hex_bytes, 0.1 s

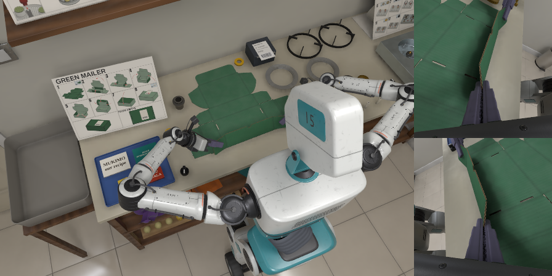R 314 1234 768, -65 69 -32, 1 43 90, 2. L 28 1234 652, 69 68 22, 63 -43 -65, 2. Base. Camera 1280, -2 87 48, 100 2 0

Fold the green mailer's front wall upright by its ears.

82F81980E80073B9A5FFF82E7EF8047F1757664FF7800800800
